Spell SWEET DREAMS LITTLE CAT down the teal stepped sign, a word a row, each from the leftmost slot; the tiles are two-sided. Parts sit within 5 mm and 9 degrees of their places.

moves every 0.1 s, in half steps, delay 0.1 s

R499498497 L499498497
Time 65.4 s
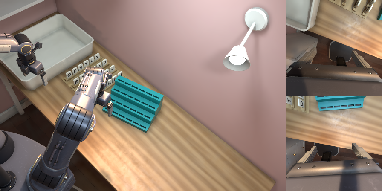C553 R468767427500600500589500455110e463676356 L387771470500600500589500455110e332676427

B504498497
B513491488
L502500501 B525482476
B536474465
B544469458
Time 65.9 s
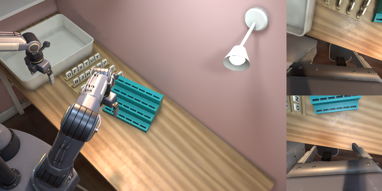C553 R481767427500600500586500450110e472676356 L403771475500600500586500450110e346676435

B550464452
B550463451
B548465453
B541471460
B532477469
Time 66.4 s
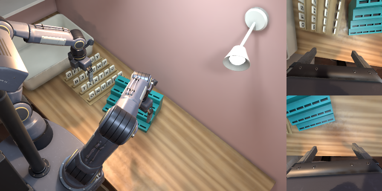C553 R518767422500600500577500436110e497676353 L449771482500600500577500436110e386676452

B520486481
hold
hold
hold
hold
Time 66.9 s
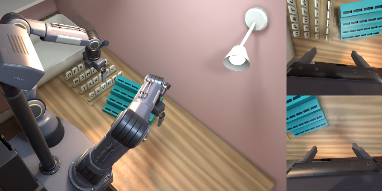C553 R525766420500600500575500434110e502676352 L458771482500600500575500434110e394676454

R504502501
hold
hold
R499498491 L492508510500500500460
R499498483 L484518524500500500460
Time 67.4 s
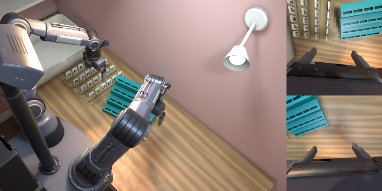C553 R525767420500600500575500434110e503676352 L458771483500600500575500434110e395677455

R499500466 L472536547500500500460
R497500451 L460552569
R499498434 L451564585
R501498422 L446568592503502499460
R499498413 L446570594503504499460
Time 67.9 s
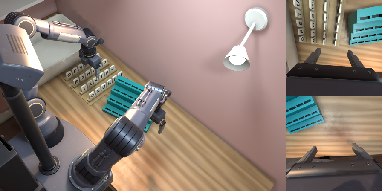C553 R526767407500600500575500434110e497675342 L448785501500600500575500433069e397681463

R499500409 L445572596502502501460
R499500409 L448572594500502500465
R501500410 L448570594
R499498415 L445572596503502499500
R498498423 L448570594503502499500
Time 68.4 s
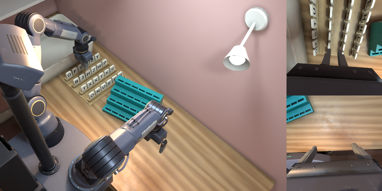C553 R526767384500600500575500434110e483676327 L434804526500600499573500432020e400693479

R499498439 L453562584
R501500452 L460550569
R501500466 L474534546
R499500478 L484522528
R499498489 L493510515
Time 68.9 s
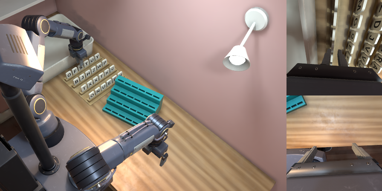C553 R526767373500600500575500434110e476677321 L425816541500600500573499431020e399705490

hold
hold
R499500497
hold
hold
R499498497 L499496497
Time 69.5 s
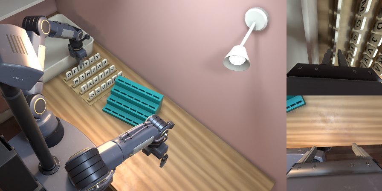C553 R526767373500600500575500434110e476677321 L425817542500600500573500431020e399705490

L499496496
hold
R499500497 L501498498
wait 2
L501510498
L500522500
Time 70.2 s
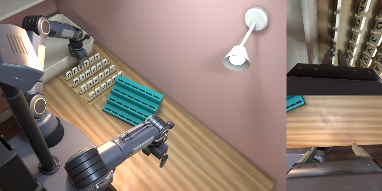C553 R526767373500600500575500434110e476677321 L425816542500600500573500431020e399705490

L500530500
L498530499
L499524497
L499516497500500500480
L501506498
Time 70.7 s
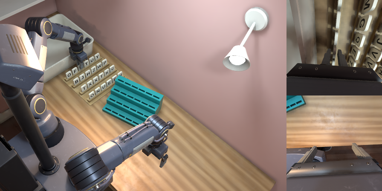C553 R526767373500600500575500434110e476677321 L425823542500600500573500431020e400709493

hold
hold
hold
hold
L499496497
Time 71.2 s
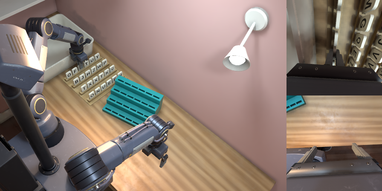C553 R526767373500600500575500434110e476677321 L425824542500600500573500431006e400709493

L499484497
L503466497
L514440490
L531424477500504500500
L558422458500520500500
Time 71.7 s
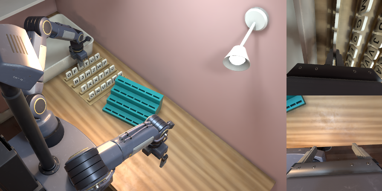C553 R526767373500600500575500434110e476677321 L427816541500600500573500431006e400703488

L580430444500536500500
L590438437500552500500
L594442434500564500500
L594450434500572500500
L594454434500574500500
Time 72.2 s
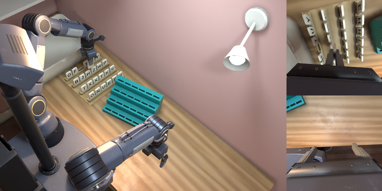C553 R526767373500600500575500434110e476677321 L448799527500600500539500408006e405694480

L596460433500574500500
L596466433500574500500
L601472430500576500500
L596478433500570500500
L590486437500554500500
